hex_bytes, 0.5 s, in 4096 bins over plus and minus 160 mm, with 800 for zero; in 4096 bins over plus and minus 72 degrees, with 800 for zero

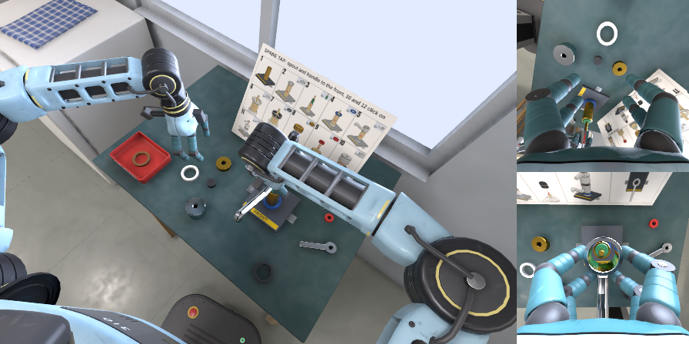R 70 582 306, 19 95 24, 79 0 -62, 40, tips 19 -27 130, 19 29 130, -19 14 129, -19 -14 129. L -130 571 397, 14 99 -2, 11 0 99, 61, tips 18 39 131, 19 -39 131, -19 -38 131, -19 39 131. Base. Camera 757, 4 87 49, 100 -5 0

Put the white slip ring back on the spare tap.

7B87FC8DA800800800C6A80080080080D7FE7FB80D81180280D80C7F59C582DD2980987786273E800800800800800800800800800800800800800800800
